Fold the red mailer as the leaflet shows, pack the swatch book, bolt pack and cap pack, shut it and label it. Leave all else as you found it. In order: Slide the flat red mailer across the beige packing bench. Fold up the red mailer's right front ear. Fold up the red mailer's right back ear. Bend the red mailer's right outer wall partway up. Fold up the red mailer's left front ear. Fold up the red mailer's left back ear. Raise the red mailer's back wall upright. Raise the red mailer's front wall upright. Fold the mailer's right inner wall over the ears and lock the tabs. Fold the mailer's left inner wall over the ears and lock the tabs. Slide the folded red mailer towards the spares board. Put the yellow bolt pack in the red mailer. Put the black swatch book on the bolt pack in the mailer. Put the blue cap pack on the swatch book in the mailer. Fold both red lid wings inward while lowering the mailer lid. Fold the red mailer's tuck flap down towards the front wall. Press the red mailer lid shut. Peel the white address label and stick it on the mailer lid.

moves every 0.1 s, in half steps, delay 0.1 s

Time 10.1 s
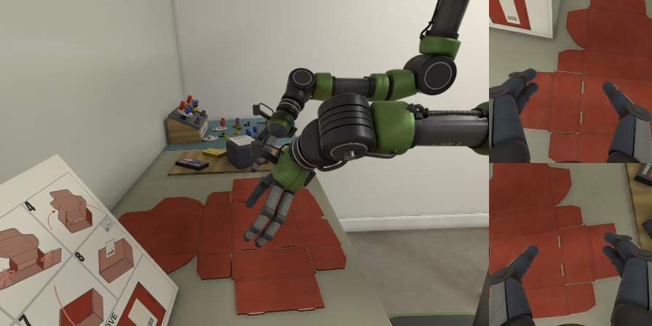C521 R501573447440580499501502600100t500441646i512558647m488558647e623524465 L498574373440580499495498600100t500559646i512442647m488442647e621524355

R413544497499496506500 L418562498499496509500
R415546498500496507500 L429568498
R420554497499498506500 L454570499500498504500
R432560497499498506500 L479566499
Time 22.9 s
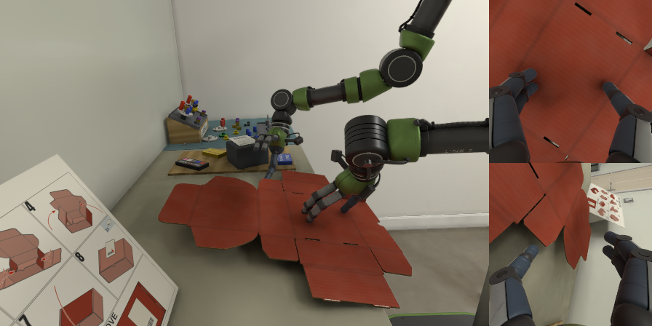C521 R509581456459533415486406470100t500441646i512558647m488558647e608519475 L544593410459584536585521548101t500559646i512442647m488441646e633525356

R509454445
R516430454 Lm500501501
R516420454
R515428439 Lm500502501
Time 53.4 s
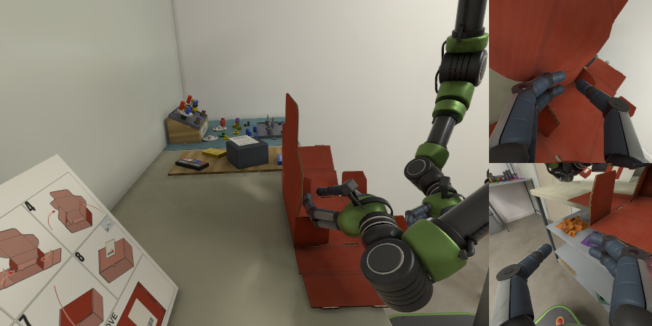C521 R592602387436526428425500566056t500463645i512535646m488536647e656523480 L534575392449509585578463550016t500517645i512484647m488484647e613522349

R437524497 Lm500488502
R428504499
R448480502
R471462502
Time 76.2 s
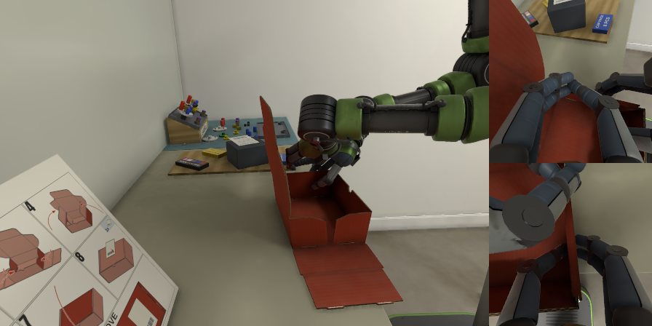C521 R542589439435576498496500600004t500492643i512513646m488514646e660523467 L529573439463562570593524528000t500504645i512496646m488495646e613521364

L502522501
L500516500
L504518498t500498499
L504522498498500499500i500502499
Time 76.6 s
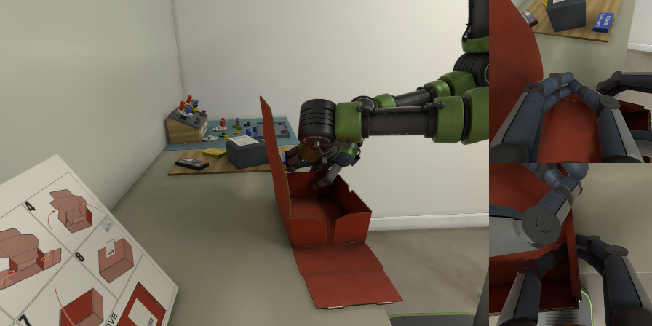C521 R542589439435576498496500600005t500492643i512513646m488514646e660523467 L529575439462561570593525528000t500504644i512496646m488495645e612521364

L504526498
L504530498
L505534496
L505536496
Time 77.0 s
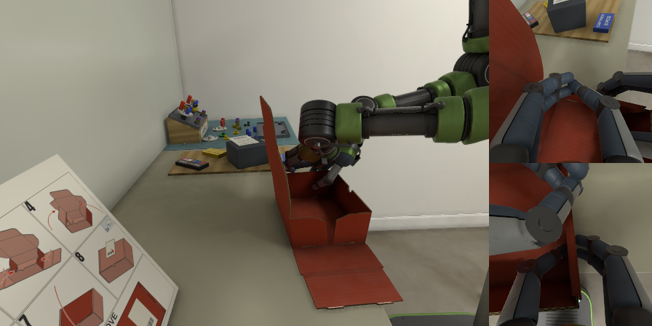C521 R542589439435576498496500600005t500492643i512514646m488514646e660523467 L529575440462560570592526528000t500504644i512496646m488496644e612521365

hold
L505536496
hold
hold
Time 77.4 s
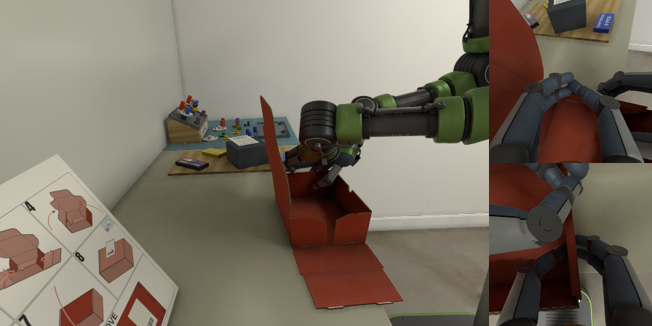C521 R542589439435576498496500600005t500492643i512513646m488514646e660523467 L529575440461559571592526528000t500504644i512496646m488496644e612521365

R504510500t500510495i500492497m500492497 L507538497
R504512500i500491497m500491497
Rt500511494m500490496 L506540494
R502514501t500511495i500490497 L506542494t500498500
hold
R502516501 L506544494
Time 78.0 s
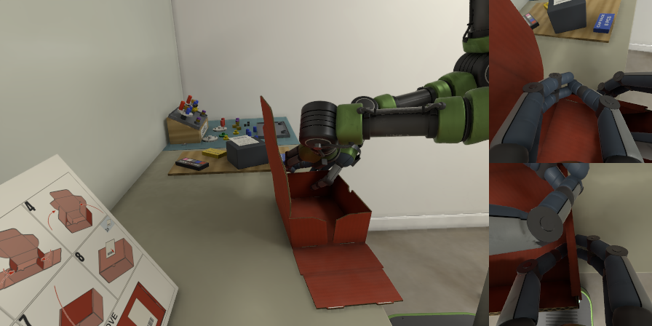C521 R542590439435576498496500600004t500492643i512513646m488514646e659523467 L529575440461559571592527528000t500504645i512496646m488495643e612521365

hold
Lt500498499
hold
hold
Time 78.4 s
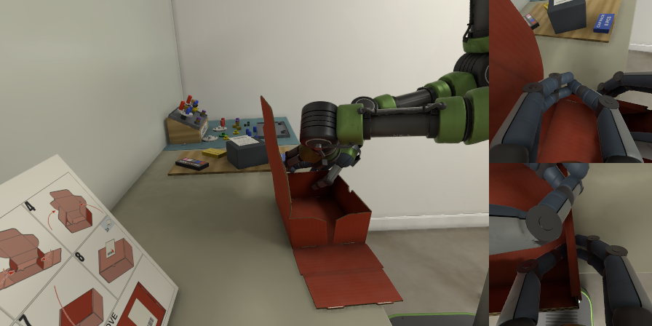C521 R542590439435576498496500600004t500492643i512513646m488514646e659523467 L529575440461559571592527528000t500504645i512496646m488495643e612521365

L506532494
L506520494
L506508494
L504500493
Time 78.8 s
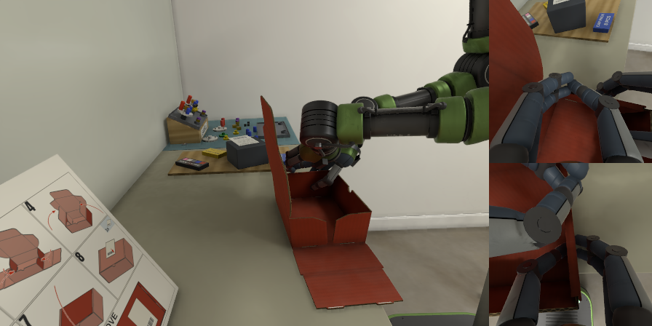C521 R542590439435576498496500600004t500492643i512513646m488513645e660523467 L529575439462560570592526528000t500504645i512496646m488494645e613521364

L503502490
L503506488
R504514500501500498500 L502512489
L501520491
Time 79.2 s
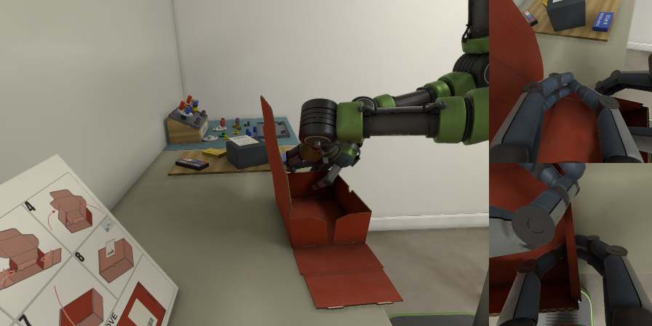C521 R542590439435576498496500600004t500492643i512513646m488514645e660523467 L529574438462561570593525528000t500504645i512496646m488495646e613521364

L501526494
L502530492
L504536493
L504540493
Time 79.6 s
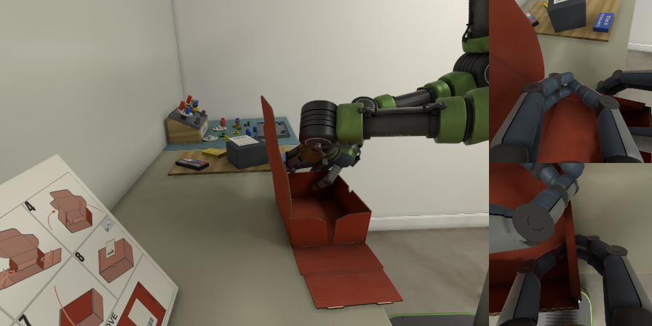C521 R542590439435576498496500600004t500492643i512513646m488514645e660523467 L529575438462560571592526528000t500504645i512496646m488496645e613521364

hold
hold
hold
hold
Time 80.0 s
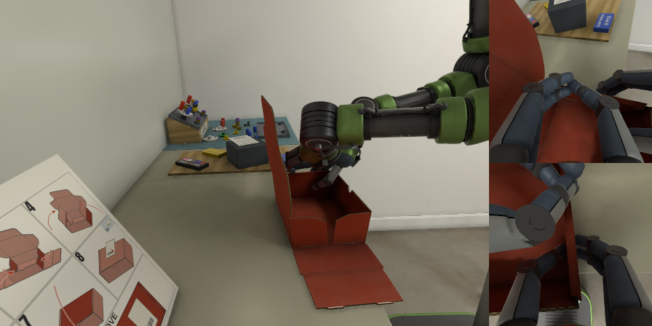C521 R542590439435576498496500600004t500492643i512513646m488513645e659523467 L529575439461559571592526528000t500504645i512496646m488496644e612521364

hold
R503512499t500508497i500493498m500493498 L505518491
R503508499t500502499i500498499m500498499 L506498490
R503506499t500499500i500501500m500501500 L508480486
R502502501t500498500i500502500m500502500 L510462476
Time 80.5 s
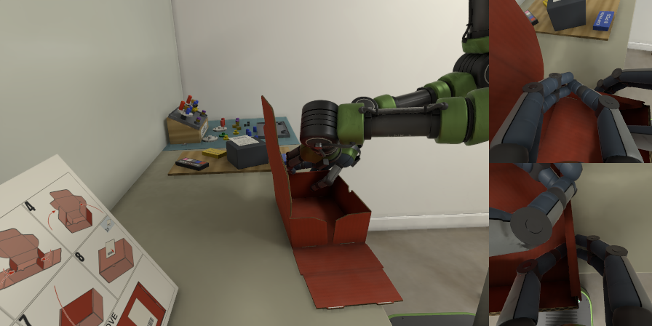C521 R542590439435576498496500600006t500491644i512514646m488514646e660523467 L530576438463561569593525528000t500504645i512496646m488495646e613521364

R502490501t500497500i500503500m500503500 L515454444508496502500t500507501i500494501m500493501
R502478504500498500500t500494500i500504500m500504500 L526466409515490506500t500522502i500482501m500481501
R499454502501494494500t500482501i500513500m500513500 L534478380520486510500t500529501i500476501m500471501
R491430499504488489500t500482502i500513501m500513501 L533484373523486512500t500526500i500473500m500475500
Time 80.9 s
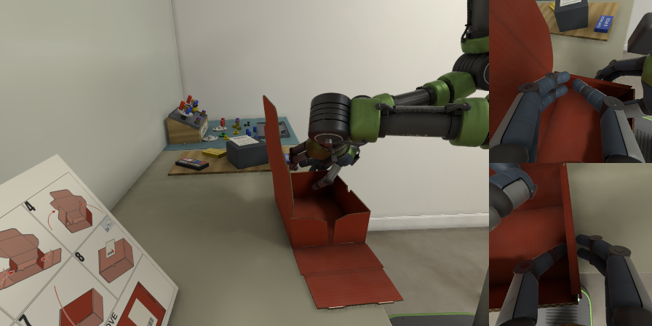C521 R542589440436577497496500600014t500486644i512518646m488518646e660523467 L532569428460558571591525532014t500516646i512487647m488484647e619523360

R481412489506482482500i500510500m500510501 L533488371523486512500
R472412476508480479500i500505500 L532492372523486512500
R464432451507478476500t500497500 L533496373520484514500
R459462427509480477500 L538502374517484515500
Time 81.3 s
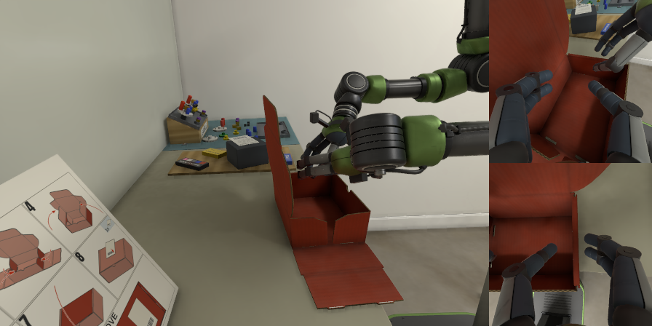C521 R539575437444583494486498599042t500470646i512529646m488529647e655524466 L537566406450545574587525543055t500537646i512465647m488464647e633525355

R464508416506484482500 L541506376514484515500
R470544422504490489500 L544510375514484515500
R478576438 L544510375513482517500
R484592456 L546512376511482516500
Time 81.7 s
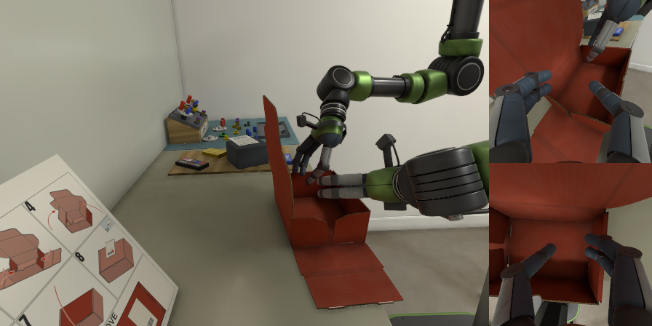C521 R533577424453588493477496597043t500469645i512530646m488530647e640525465 L543567385440533573580528553056t500537646i512464647m488464647e643525355

R494596475 L548514380502480515500
R499588490 L552520384494478515500
R501568498 L555524388484474516500
R502546501 L558532395476470516500
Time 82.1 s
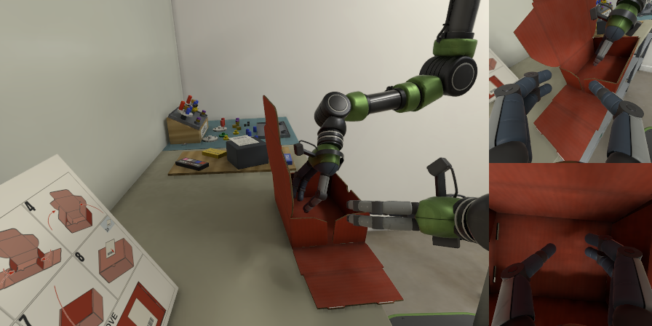C521 R531592420454588492477496597043t500469645i512530646m488530647e635525463 L550569364429526566570534562056t500537646i512464647m488464647e647525360

R502524501 L556550410473470514500
R504520500 L551568430474470512500
Rm500501502 L536576454478476510500
L524570475484482507500
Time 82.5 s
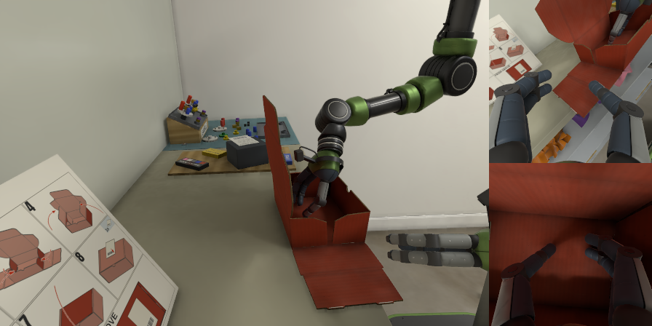C521 R531594420452588493477495597043t500469645i512530646m488530645e634525463 L559577349417527549556549567056t500537646i512464647m488464647e651523367

Rm500501503 L512546491
L505524499496494500500
hold
Rm500501504
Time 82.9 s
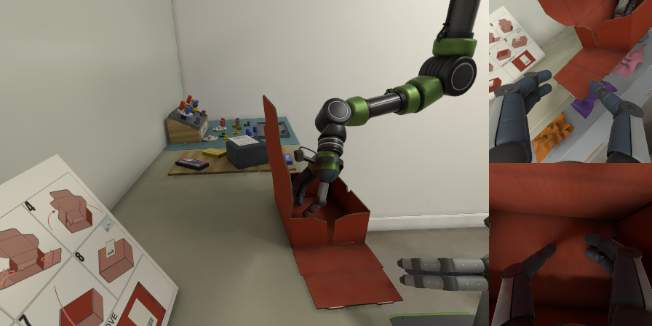C521 R531594420453588494477494597043t500469645i512530646m488530645e634525463 L561585347414527542550554568056t500537646i512464647m488464647e652523370

Rm500502504
hold
Rm500502504
hold
L496500500
Rm500503503
hold
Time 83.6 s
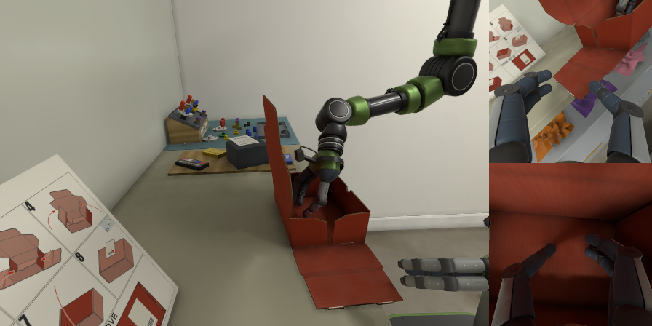C521 R531594420453588494477494597043t500469645i512530646m488529646e634525463 L562585347414528542550554568056t500537646i512464647m488464647e652523370

hold
hold
Rm500504503 L499526502499498502500
L501552503
L495572504497498505500
